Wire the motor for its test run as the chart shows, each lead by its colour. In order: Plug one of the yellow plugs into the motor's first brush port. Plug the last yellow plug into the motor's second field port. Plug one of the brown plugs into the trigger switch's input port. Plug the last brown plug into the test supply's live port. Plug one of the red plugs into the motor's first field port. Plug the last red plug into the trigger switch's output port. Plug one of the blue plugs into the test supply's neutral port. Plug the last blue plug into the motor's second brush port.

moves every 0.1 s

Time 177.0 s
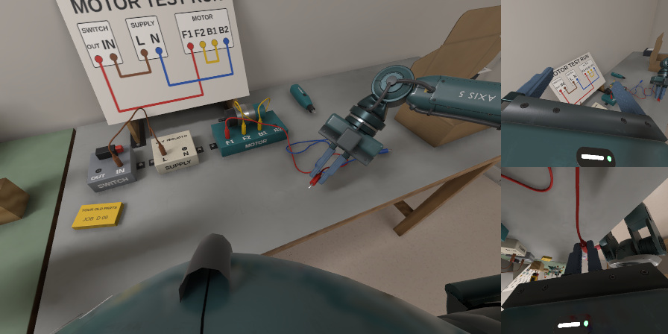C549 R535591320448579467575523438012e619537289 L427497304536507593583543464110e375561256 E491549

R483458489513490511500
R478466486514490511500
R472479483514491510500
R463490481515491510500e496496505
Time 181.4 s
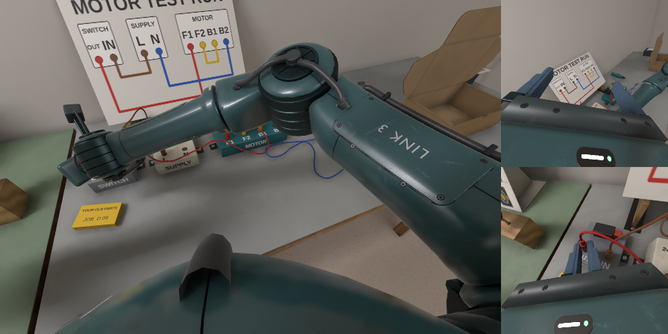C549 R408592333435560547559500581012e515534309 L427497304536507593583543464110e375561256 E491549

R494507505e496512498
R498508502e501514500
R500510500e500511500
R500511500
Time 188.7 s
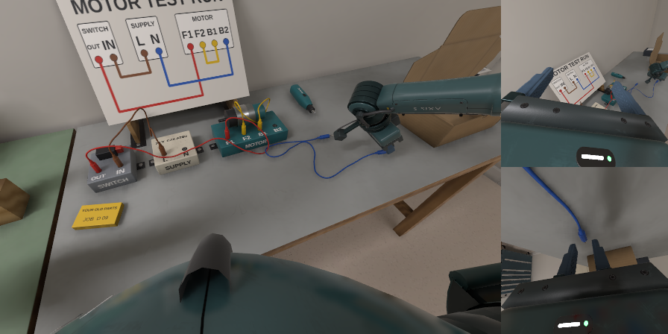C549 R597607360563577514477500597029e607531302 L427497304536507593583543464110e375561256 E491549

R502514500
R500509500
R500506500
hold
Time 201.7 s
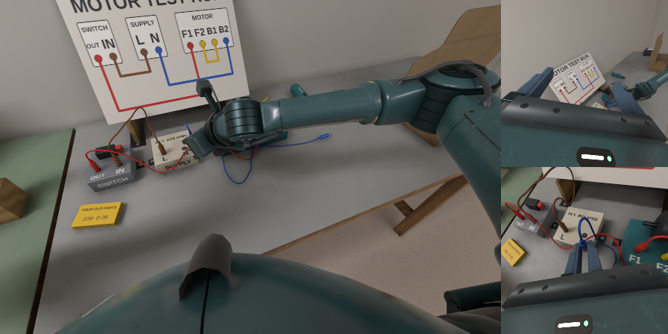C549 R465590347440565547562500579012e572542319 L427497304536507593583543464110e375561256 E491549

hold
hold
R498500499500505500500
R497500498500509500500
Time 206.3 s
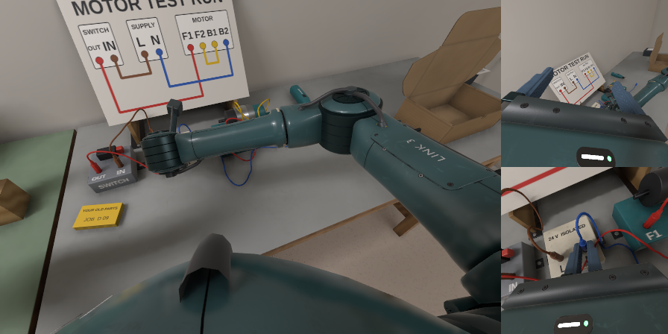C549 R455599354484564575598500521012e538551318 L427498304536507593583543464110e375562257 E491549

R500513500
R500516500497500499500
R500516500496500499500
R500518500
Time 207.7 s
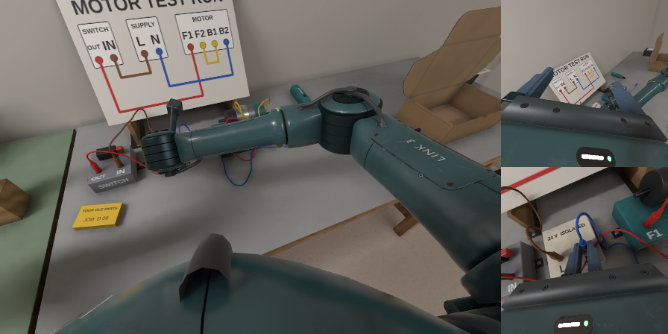C549 R455600354485565575598500520013e538551318 L427498304536507593583543464110e375561256 E491549

hold
hold
R501500499
R503493489500499498500
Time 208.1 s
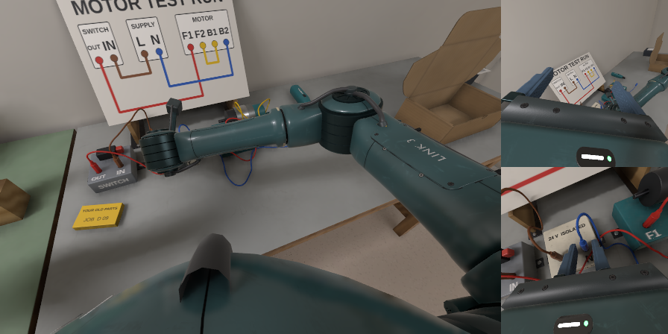C549 R455599354485565575598500520028e538551318 L427498304536507593583543464110e375562256 E491549

R506485478499497495500
R512474473498495490500
R518466476497493485500e505471504
R522466488496492483500e510466505
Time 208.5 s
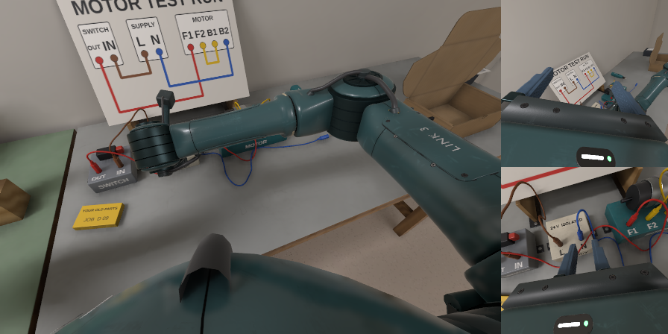C549 R460589344488568572595488527028e540543319 L427498304536507593583543464110e376562256 E491549

R525472501496492482503e513471503
R530480509496491482500e520478503
R532486510495490483503e523480502
R536491511494491483500e527485502
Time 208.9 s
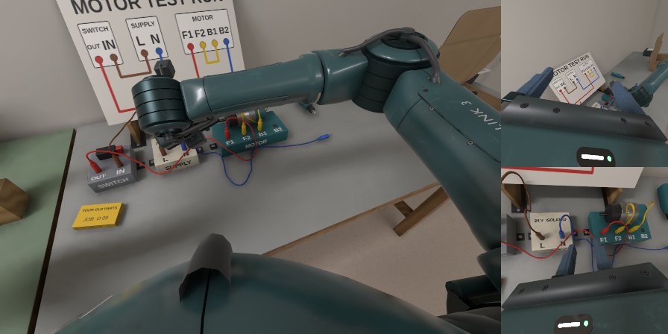C549 R472579346497574567585467541032e548532321 L427497304536507593583543464110e375561256 E491549

R537495512494491484500e528489501
R538497513494490484500e529490500
R539499513494490484504e527489498
R538498513493490484500e527489497
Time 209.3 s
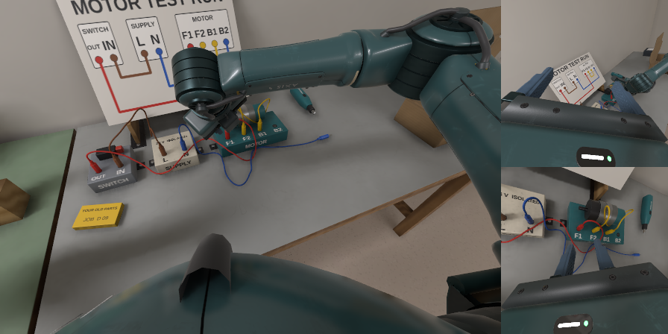C549 R488578351506579561568452555036e560527320 L427497304536507593583543464110e375561256 E491549

R538499513493489485500
R538499514492489485500
R539499513492489485503
R538498513492489486500
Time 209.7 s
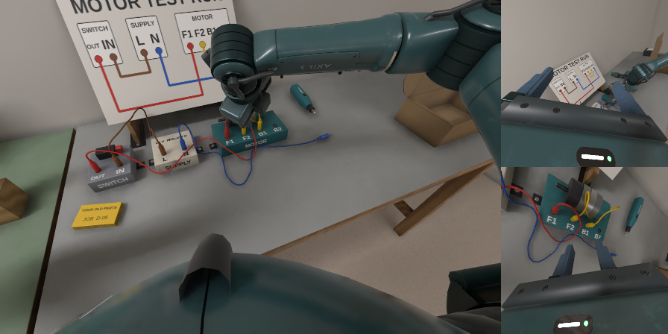C549 R504577357515583553547447570039e570524319 L427497304536507593583543464110e375561256 E491549

R538499513492489486500
R538499514491489487500
R538499513490489487500
R537500513490488487500
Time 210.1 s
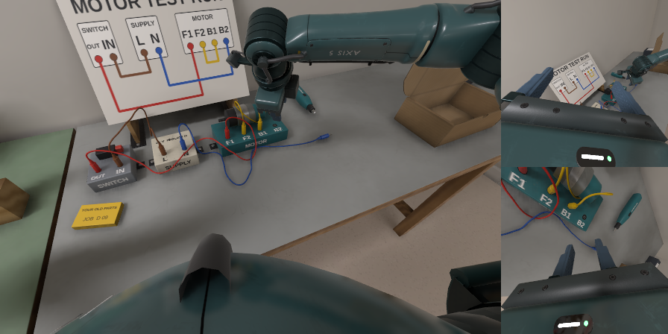C549 R520576363523586545525450583039e579522316 L427497304536507593583543464110e375561256 E491549

R536501513490488487500
R535504513490488488500
R534508513489488488500
R531513512489488489500
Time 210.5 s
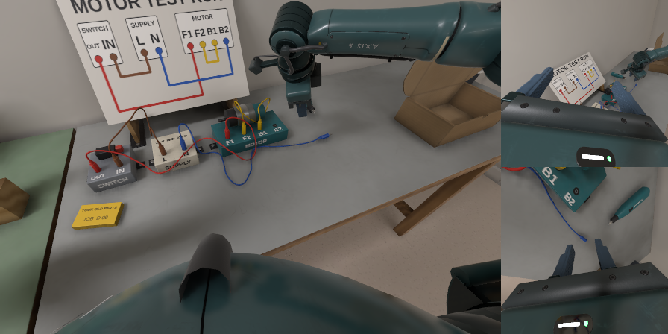C549 R535578368532587537501461592039e585522314 L427497304536507593583543464110e375561256 E491549

R530516511489488489500
R527520510488488490500
R526524510488488490500
R524527510488488490500
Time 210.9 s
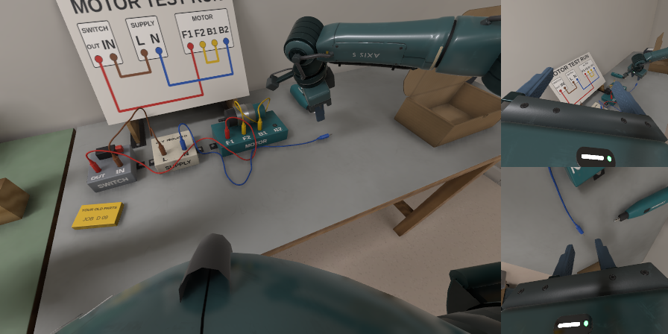C549 R547586373539588527480479596039e586526314 L427497304536507593583543464110e375561256 E491549

R522527509488488491500
R518524507489490493500
R514519506492493495500
R509512504495496497500
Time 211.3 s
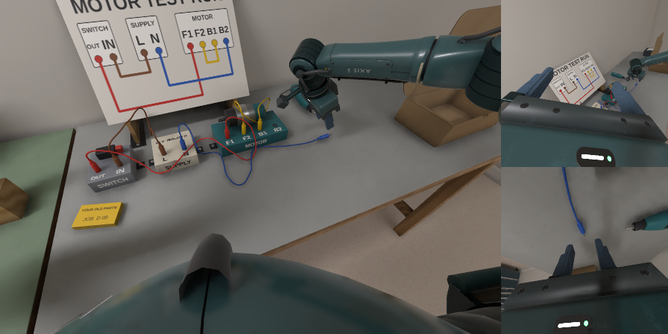C549 R555596376545587520465497594039e584530316 L427497304536507593583543464110e375561256 E491549

R505506502497497498500
R502503501
hold
hold
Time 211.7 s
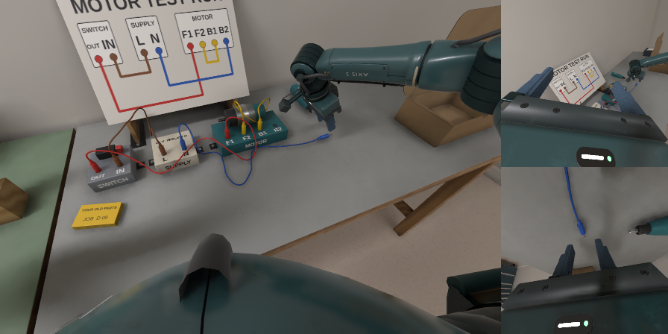C549 R557598377546587519462500593039e584531316 L427497304536507593583543464110e375561256 E491549

hold
R501509500500499500489e500500500
R502518500
R502523500500498500500
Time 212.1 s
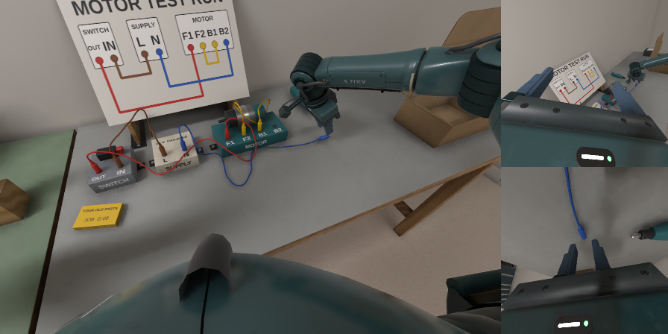C549 R557604377546587519461500592028e583533316 L427498304536507593583543464110e375562256 E491549

R502522500
R502518500
R501514500
R500509500
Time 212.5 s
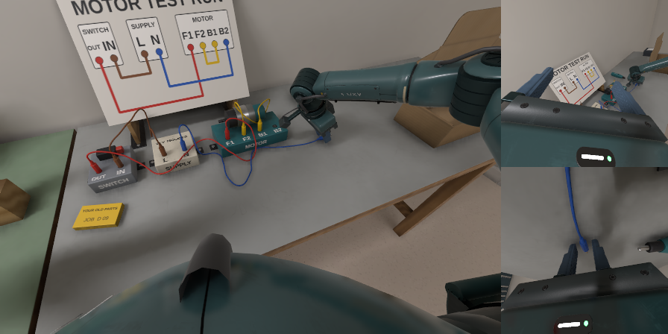C549 R558611376546587520460500592028e583536316 L427498304536507593583543464110e375562256 E491549

R500505501
hold
R500502500
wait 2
R500502500500500500472
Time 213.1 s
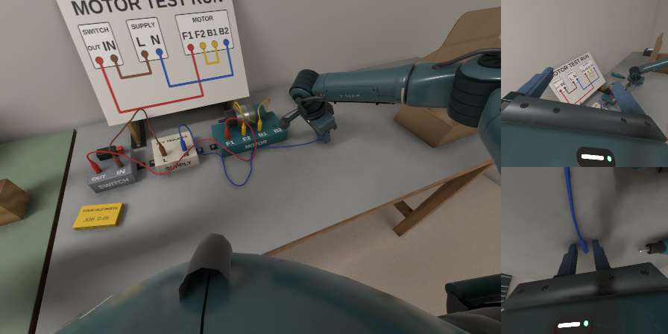C549 R557611377546587520460500592028e583537317 L427498304536507593583543464110e375562257 E491549

hold
hold
hold
hold
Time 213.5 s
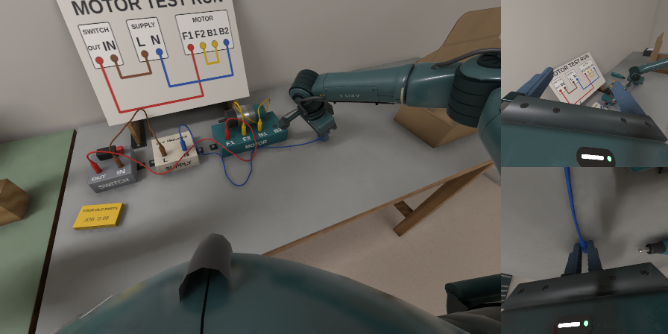C549 R557611377546587520461500592012e583537317 L427498304536507593583543464110e375562257 E491549

hold
R500497500502500502500
R500488500504502505500
R499480500507504509500
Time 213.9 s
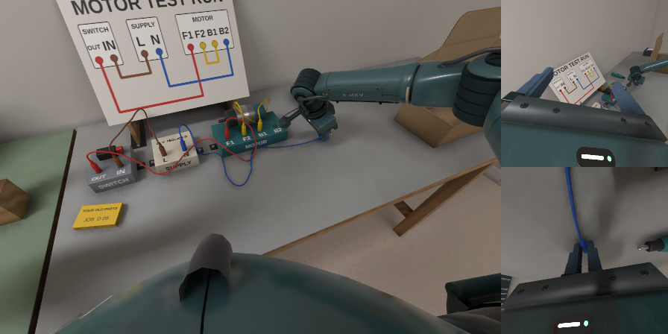C549 R557610376544587521461497592012e585536316 L427498304536507593583543464110e375562256 E491549

R497477498509506513500
R496480497510507515500
R495483498509507516500
R495486498508508516500
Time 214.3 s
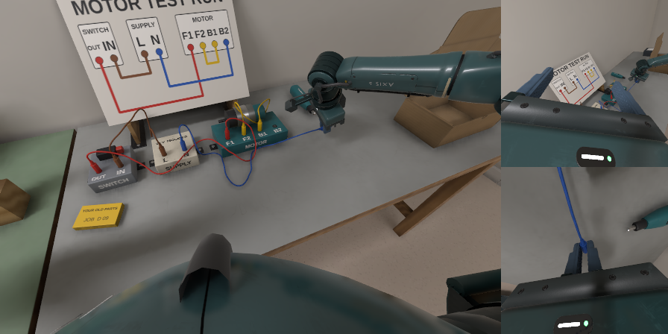C549 R556601376528591530473477594012e595533311 L427498304536507593583543464110e375562256 E491549

R494487498508508516500
R494487498508507516500
R494488497507507516500
R494489497506507517500
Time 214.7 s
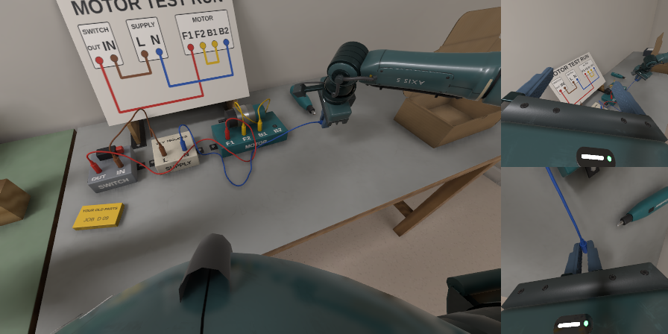C549 R553596375510592538491462592012e604533305 L427498304536507593583543464110e375562256 E491549

R493490498506507518500
R493491498505507518500
R492492497504507518500
R492494497504507518500
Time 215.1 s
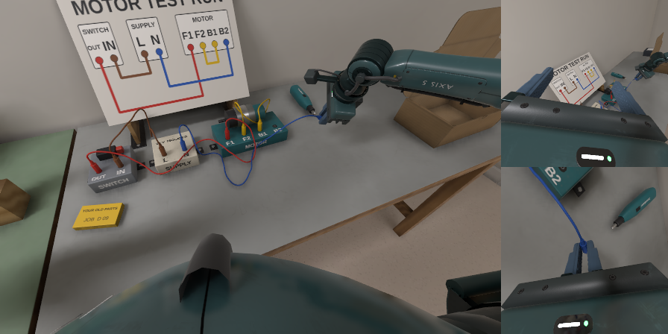C549 R550592373491589545511456589012e611535299 L427498304536507593583543464110e375562256 E491549

R491495498503507518500
R490495498502507518500
R489496498502506518500
R488497498502506518500
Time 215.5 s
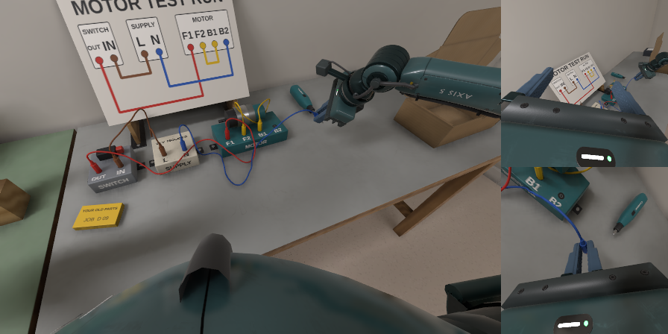C549 R546590372473582550531458585012e616537294 L427498304536507593583543464110e375562256 E491549

R488497498501506519500e508503491
R488498498500505519500
R487498498500504519500
R487500498499504519500
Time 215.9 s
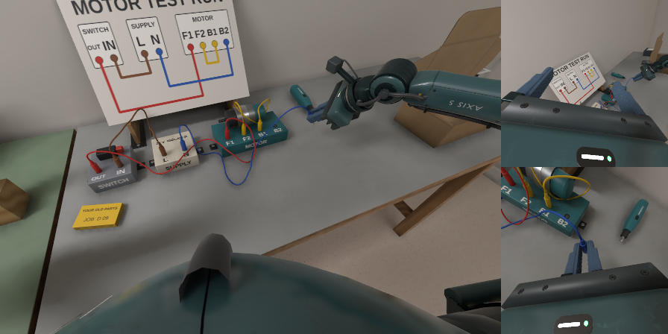C549 R541589372456572553548469582012e618539290 L427498304536507593583543464110e375562256 E491549

R486501498498504519500
R486501498498504519500
R485501497497503519500
R486501498497502517500
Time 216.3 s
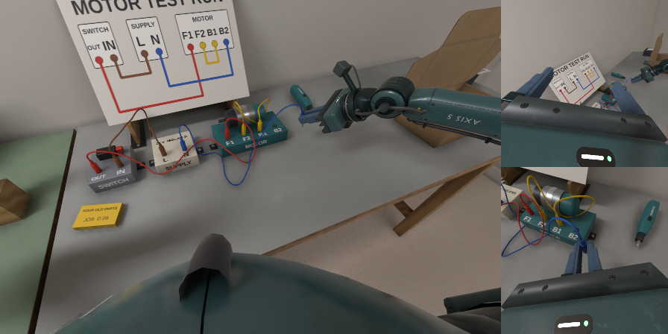C549 R534589370440559554559487580012e620543288 L427498304536507593583543464110e375562256 E491549

R489501499498502514500
R492501499499501510500
R495501499499501506500
R497500500499500503500
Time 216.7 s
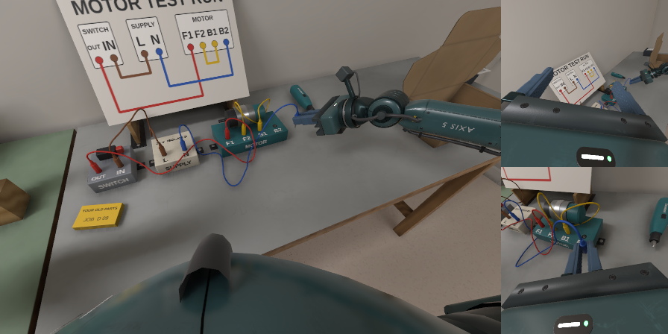C549 R531589370433551554562498578012e619545288 L427498304536507593583543464110e375562256 E491549

R498501499499500502500
hold
hold
hold
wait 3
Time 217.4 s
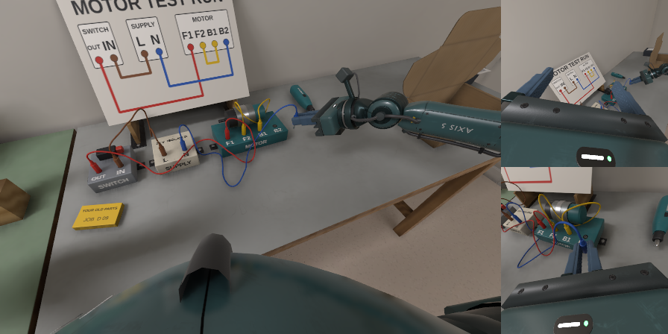C549 R530589370432550554562500578012e619546288 L427498304536507593583543464110e375562256 E491549

R495500504
R489502509
R484503512
R483504513
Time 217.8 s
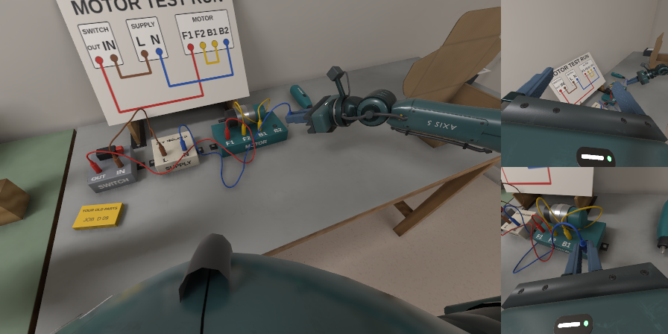C549 R526590374432550553562500579012e616546292 L427498304536507593583543464110e375562256 E491549

R483505513
R484506513e485502516
R486507511e487502513
R489506509e489501511
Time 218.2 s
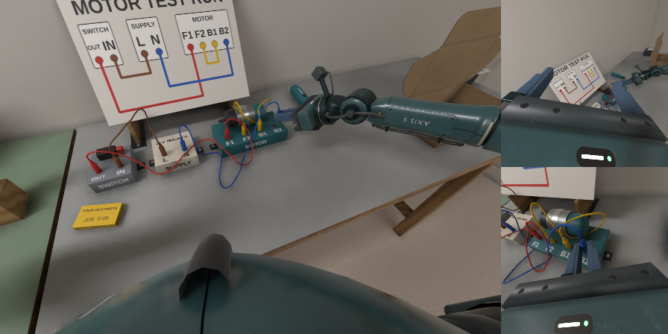C549 R519593378432550553562500579012e610548298 L427498304536507593583543464110e375562256 E491549

R494507505
R498507502
R501509500
R500512500
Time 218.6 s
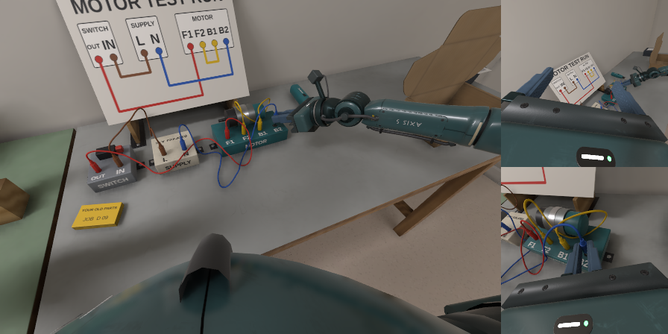C549 R518596380432550554562500578012e609548300 L427497304536507593583543464110e375561256 E491549

R500510499
R500506499
hold
hold
R500510500499500498500
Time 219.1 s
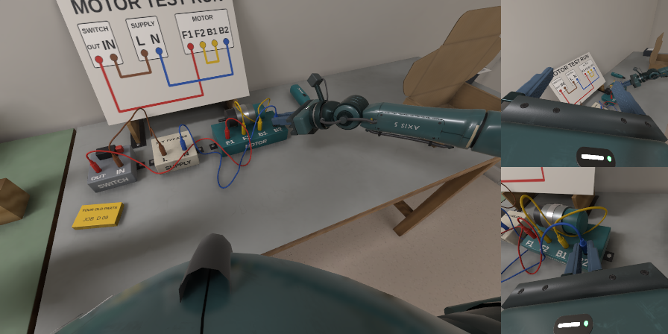C549 R518597380432549554562500578012e608549300 L427497304536507593583543464110e375561257 E491549

R500517500498500498500
R500519500497500498500
R500521500497500497500
hold
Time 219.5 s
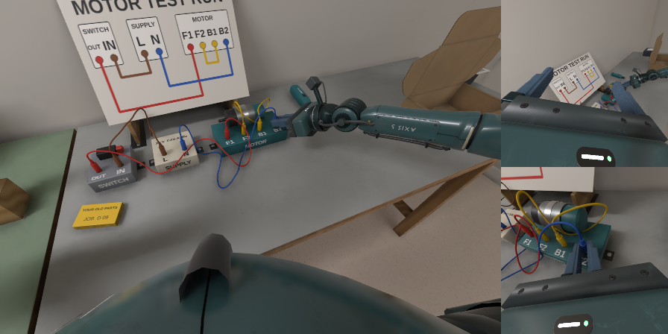C549 R518599380432549554562499578012e608550301 L427497304536507593583543465110e375561257 E491549

hold
R500518500
hold
R500516500
R500508500498500498500
R501499500499500499500
